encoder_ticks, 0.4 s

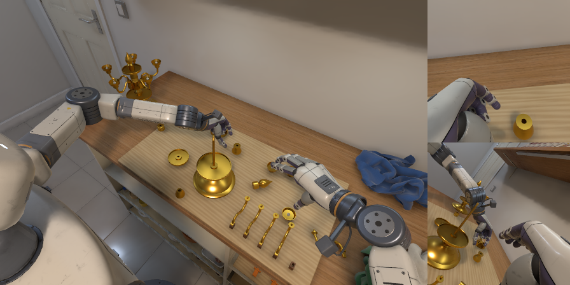R joints 58 79 -50 109 139 -48 -55, 497 -245 1090, 22 49 -84, 34 77 54, 96, tips 15 -12 123, 21 106 124, 4 106 125, -13 107 122, -28 104 102. L joints 82 32 -93 92 46 -52 101, 668 44 937, 13 -48 -87, -97 -25 0, 35, tips 15 -12 124, 15 -81 125, 6 -43 74, -10 -40 66, -22 -39 60. Torso joints 677. Base. Camera 131 -288 1603, 54 40 -74, 59 -81 -1
2709,2949,1474,3288,3626,1499,1419,96,15,-12,123,21,106,124,4,106,125,-13,107,122,-28,104,102,2986,2417,992,3097,2570,1457,3192,35,15,-12,124,15,-81,125,6,-43,74,-10,-40,66,-22,-39,60,677,0,0,2048

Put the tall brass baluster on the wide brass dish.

2709,2949,1474,3289,3625,1499,1420,96,15,-12,123,21,106,124,4,106,125,-13,107,122,-28,104,102,2960,2358,996,3047,2537,1453,3215,26,15,-18,124,15,-74,125,6,-43,75,-10,-40,67,-21,-38,60,677,0,0,2048
